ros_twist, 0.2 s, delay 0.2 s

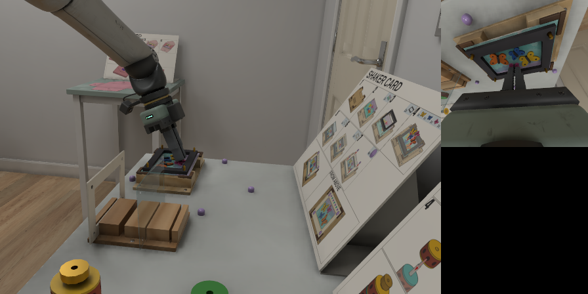R 654 -337 53, -8 -42 -91, 98 -19 0, 3. Base. Camera -117 -504 342, 94 9 -32, 11 -99 5

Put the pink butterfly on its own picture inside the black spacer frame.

twist: {linear: {x: 0.000, y: 0.000, z: 0.000}, angular: {x: 0.00, y: 0.00, z: 0.00}}
gripper: {position: 0.018}
cmd_vel: {linear: {x: 0.000, y: 0.000}, angular: {z: 0.00}}
